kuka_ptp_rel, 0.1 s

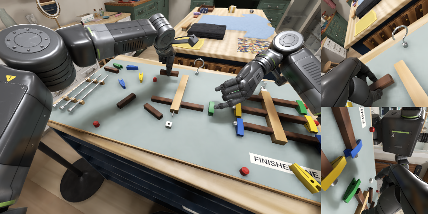R joints 85 34 -53 68 130 -108 -138, 520 -132 86, 13 75 -65, -98 18 0, 53, tips 15 0 124, 15 93 125, 6 43 74, -10 41 66, -22 39 60. L joints 118 12 -109 61 86 -59 47, 698 52 68, 0 1 -100, -100 9 0, 7, tips 15 -30 124, 16 -59 125, 7 -45 63, -10 -42 56, -22 -42 51. Torso joints 187. Base. Camera 160 11 390, 69 11 -72, 14 -99 -2

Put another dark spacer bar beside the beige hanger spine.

R: GRIP(53.4)
L: PTP_REL {A1 -0.65, A2 -0.34, A3 0.51, A4 -1.01, A5 0.36, A6 0.60, A7 -1.89}
L: GRIP(0.0)
